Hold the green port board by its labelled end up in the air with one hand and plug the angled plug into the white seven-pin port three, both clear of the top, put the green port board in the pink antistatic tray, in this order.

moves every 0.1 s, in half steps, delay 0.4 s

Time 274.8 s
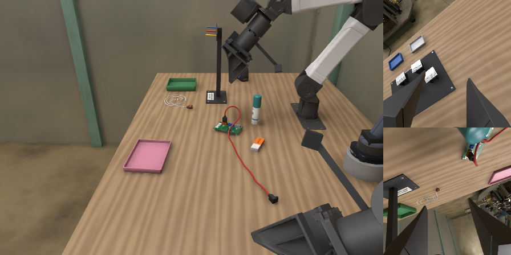C529 R530584478441581499478483404075 L525585326426564518561554558075

hold
R500498494500502496500 L502498504496504500500
R498492482498502488500 L504492512492512498500
R496490470496504480500 L506490522486522496500
R492488460496504474500 L508482530480530496500
R491494458494506470500 L510484534476536496500
R492502460494506466500 L512488534474540496500
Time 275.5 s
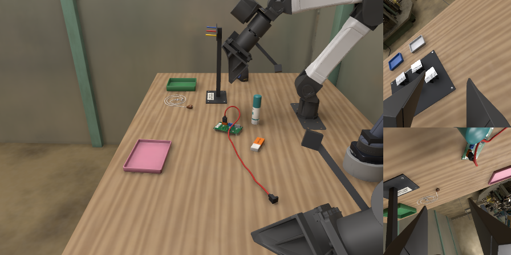C529 R530585478442581500477483404075 L525585326426565518561554557075

R494506462492506464500 L512490532474540498500
R492510462492506464500 L510490532474540498500
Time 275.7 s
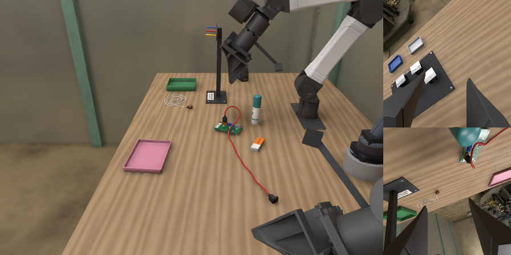C529 R530584474449586498475483405075 L526584329429567521567556548075

R490510466492506464500 L510492530474542500500
R488514470492506466500 L510492530474542500500
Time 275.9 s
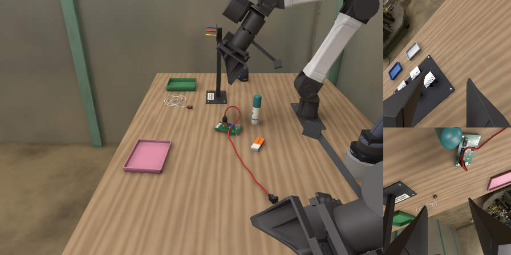C529 R530584471457590497472484406075 L527583332432569524572559536075

R488516472492504466500 L510496528474542500500
R490520472492504466500 L510498528476540498500
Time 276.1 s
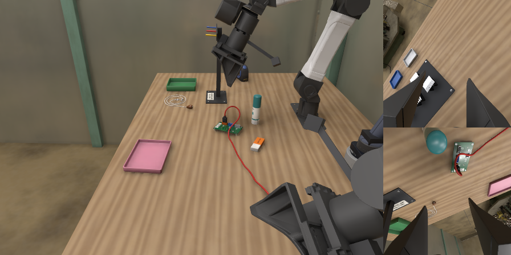C529 R529585468468594495468484406075 L528583334435571527576561523075

R488522470492506464500 L510498528476540500500
R488524470490506464500 L510498528476542500500
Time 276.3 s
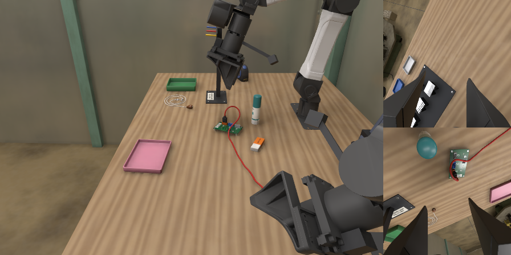C529 R528586465477597494465486407075 L529582337438573530578562509075

R488526472490506464500 L510500526476542502500
R488528474492506464500 L510500526476542502500
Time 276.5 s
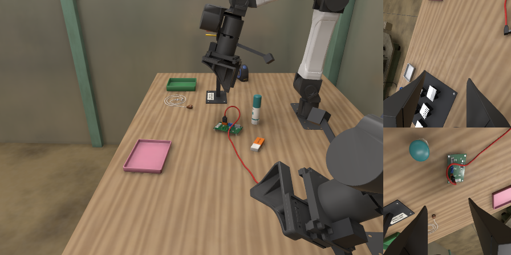C529 R528587463487599492462488408075 L529582340442575532578562495075

R488530474492506466500 L510502524478542502500
R486534474492506466500 L510502524478542502500
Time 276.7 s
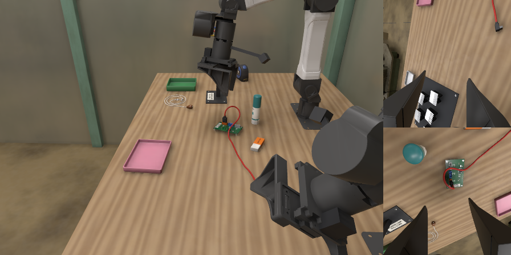C529 R527589462495599490460489409075 L530582341445577533577562485075

R486536474492506466500 L508504524478542504500
R488540474492506464500 L508504524478544504500
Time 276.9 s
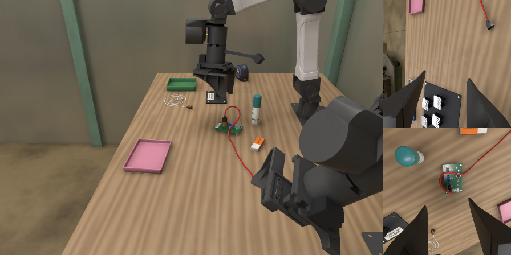C529 R526591460506599488457491410075 L531583344449579535574561472075

R490538476492504468500 L508504524478544504500
R494534482494504476500 L508506524480544504500
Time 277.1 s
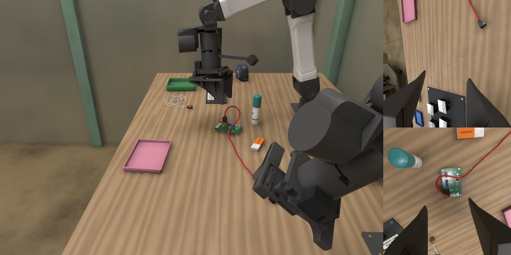C529 R525594458518597485455494411075 L532583347454581536568559456075

R496524486496504486500 L506506522480544504500
L506506522480542504460
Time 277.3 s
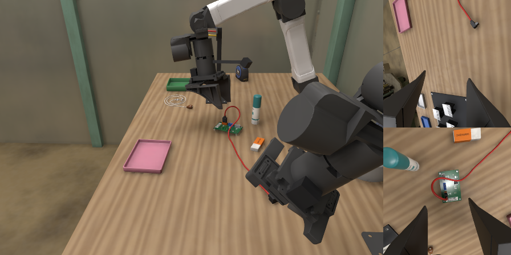C529 R524596456525595483453497412075 L533584348456582537563557447075

L506506522480544504460
R496502494498500498500 L508506522480544504469
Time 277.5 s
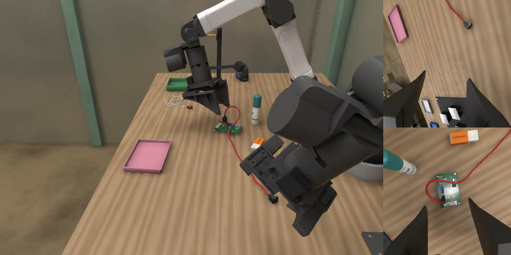C529 R524600455533592481452499412075 L533584350460584537555554436075

L508506520482544504500
L508506520482544506500
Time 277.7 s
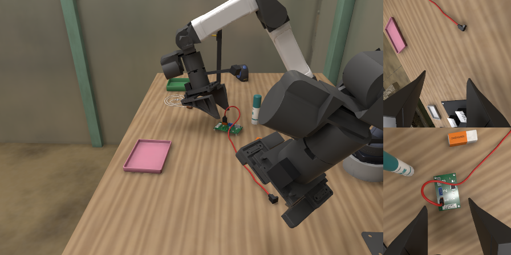C529 R524602454536591480451500413075 L534585353465586537543550425061

R500502494 L506508520482544506500
L506508520482544506500
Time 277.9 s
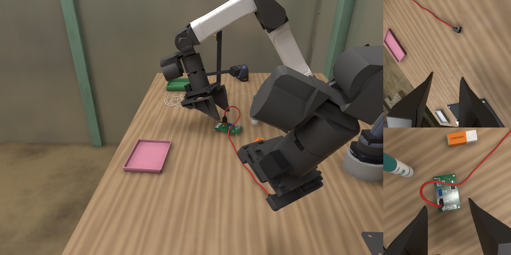C529 R524602454536591480451500413075 L535586354467587537535548419031

L506508520482544506500
L506508520482544506500
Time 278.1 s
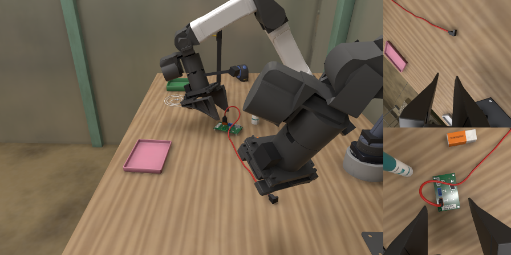C529 R523602454536591480451500413075 L536586356471588537524544413030

L506508520484546506500
L506508520484546506500
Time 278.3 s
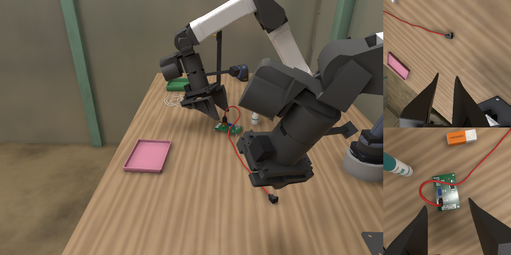C529 R523602454536591480451500413075 L536587358474590536511540409030

L506510518484546506500
L506510518484544506500
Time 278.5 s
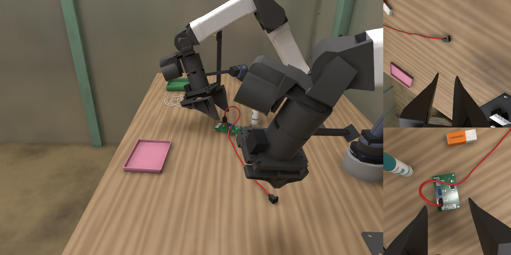C529 R523602454536591480451500413075 L537588360478591534496534406030

L504512518484544506500
L504510520484546506500
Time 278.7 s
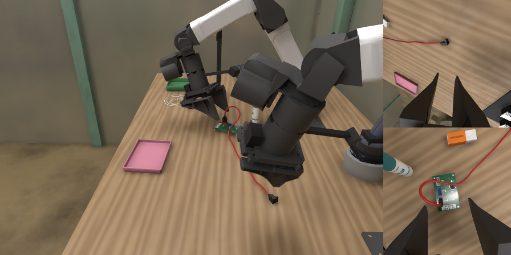C529 R523602454536591480451500413075 L538589361480592534486531406030

L506512518486546506500
L506512518486546506500
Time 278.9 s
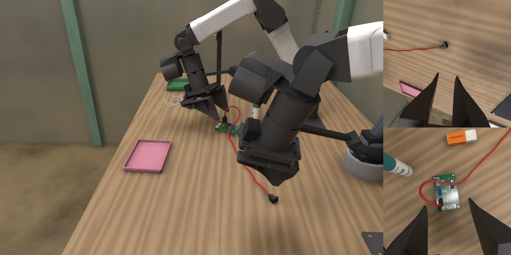C529 R523602454536591480451500413075 L538590363483593532473527408030

L504514520486546506500
L500514524488546508500
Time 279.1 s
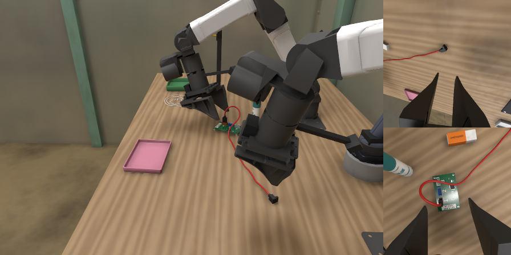C529 R523602454536591480451500413075 L539591364485594530461522411030

L500516524488546508500
L498516522488546508500
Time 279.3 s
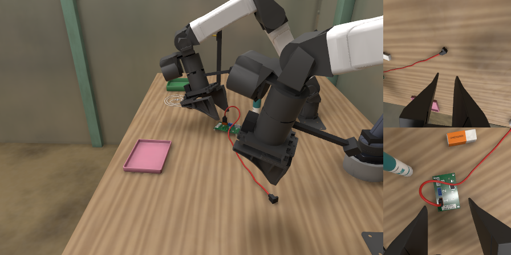C529 R523602454536591480451500413075 L540593366488595528446517418030

L498518522488546508500
L498520522490546508500
